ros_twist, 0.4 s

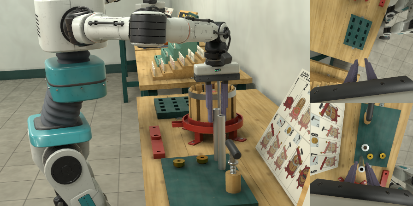R 411 -369 148, 0 0 -100, -97 24 0, 30. L 450 400 304, 0 0 -100, -97 -23 0, 25. Base. Camera -140 -1562 554, 28 93 -26, 95 -30 -5

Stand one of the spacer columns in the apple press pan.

right_twist: {linear: {x: 0.000, y: 0.000, z: 0.017}, angular: {x: 0.00, y: 0.00, z: 0.00}}
right_gripper: {position: 0.000}
left_twist: {linear: {x: 0.000, y: 0.000, z: 0.000}, angular: {x: 0.00, y: 0.00, z: 0.00}}
left_gripper: {position: 0.025}
cmd_vel: {linear: {x: 0.000, y: 0.000}, angular: {z: 0.000}}
